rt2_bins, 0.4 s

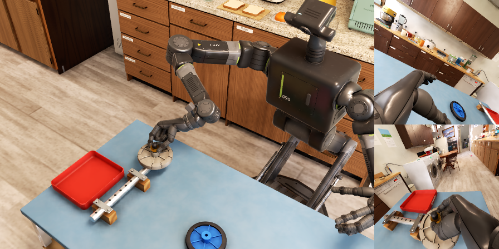R 597 -220 959, 78 13 -62, 16 -99 0, 8, tips 15 35 123, 15 72 124, 6 44 69, -10 40 61, -21 39 55. L 467 371 1073, 55 -76 -35, -83 -55 -10, 96, tips 15 12 123, 21 -106 124, 4 -106 125, -13 -107 122, -28 -104 102. Base. Camera 1185 541 1899, -52 -54 -66, -72 70 0

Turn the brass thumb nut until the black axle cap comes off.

0 128 128 128 129 127 157 255 128 127 129 129 127 127 128 128 125 128 128 126 127 128 126 128 128 128 128 128 128 0 128 128 128 128 128 128 128 128 128 128 128 128 128 128 128 128 128 128
